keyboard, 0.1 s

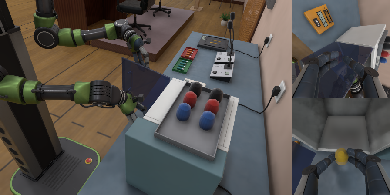R 32 574 544, 65 73 -21, -30 0 -95, 25, tips 0 -20 146, 12 22 147, -12 23 147. L 24 446 776, 44 70 -56, 33 -71 -62, 11, tips 0 13 144, 12 -14 145, -12 -14 145. Camera 1481, 4 63 78, 100 -6 0

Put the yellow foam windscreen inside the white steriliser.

R> d16 f4 s6 x15 L> z5
